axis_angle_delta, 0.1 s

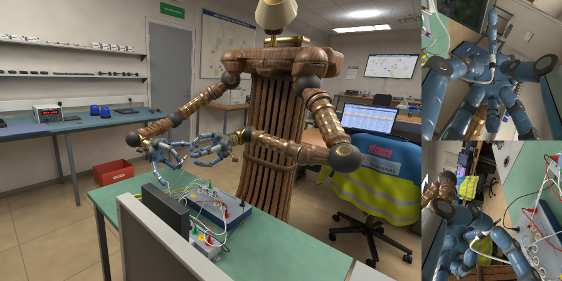R 667 -14 276, -25 95 -19, -40 -28 -88, 4, tips 0 -11 163, 116 0 176, 0 12 163, -116 0 177. L 599 2 299, 88 -37 -28, 45 83 34, 38, tips 0 29 179, 29 0 179, 0 -29 179, -29 0 178. Base. Camera 1218 665 661, -70 -65 -30, -69 72 5

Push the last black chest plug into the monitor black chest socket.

right position: 0.1 -0.1 0.0; rotation: 0.92 0.38 -0.13 0.1; gripper: 0.0; thumb: 0.0 1.4 -1.3; index: 0.0 0.0 0.0; middle: 0.1 -2.4 -2.2; ring: 0.0 0.0 0.0
left position: 1.7 -2.1 -0.1; rotation: 0.50 0.17 0.85 1.2; index: 0.0 0.0 0.0; middle: 0.0 0.0 0.0; ring: 0.0 0.0 0.0
base: 0.0 0.0 0.0
